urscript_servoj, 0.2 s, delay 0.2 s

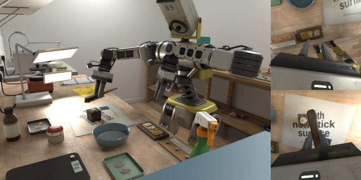R joints 74 58 -71 121 -111 85 50, 448 -207 988, 36 7 -93, 20 -98 0, 24. L joints 97 47 -84 139 -94 85 59, 322 103 1033, 24 -16 -96, -56 -83 0, 38. Torso joints 431. Base. Camera 944 734 1324, -59 -75 -29, -79 62 0
servoj([1.2864, 1.0050, -1.2441, 2.1101, -1.9420, 1.4788, 0.8659]) # right
rq_move(200) # right
servoj([1.6876, 0.8136, -1.4710, 2.4269, -1.6327, 1.4785, 1.0355]) # left
rq_move(166) # left
set_torso([0.431])
set_base([0.000, 0.000, 0.0000])

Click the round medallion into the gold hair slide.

servoj([1.2702, 1.1148, -1.2094, 2.1924, -1.8250, 1.4009, 0.5797]) # right
rq_move(255) # right
servoj([1.6553, 0.6286, -1.4998, 2.2538, -1.7013, 1.4605, 1.0345]) # left
set_base([0.000, 0.000, 0.0001])
